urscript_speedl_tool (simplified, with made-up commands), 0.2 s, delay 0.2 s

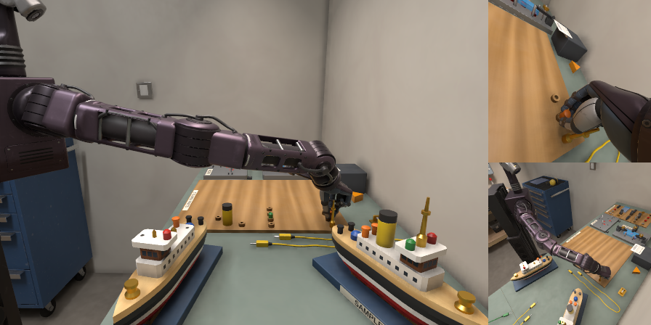R 222 324 692, 2 100 6, 73 -6 68, 6, tips 12 28 105, 20 47 106, 6 44 106, -8 34 55, -18 33 49. Base. Camera 357, 0 26 97, 100 1 0

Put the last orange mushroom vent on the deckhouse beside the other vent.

speedl(in_tool([0.002, 0.000, -0.019, 0.00, 0.00, 0.00]), a=5)
rq_move(255)
set_thumb([0.000, -0.005, 0.001])
set_index([0.000, 0.000, 0.000])
set_middle([0.000, 0.000, 0.000])
set_ring([0.000, 0.000, -0.007])
set_little([0.000, 0.000, 0.000])
set_base([0.000, 0.000, 0.00])
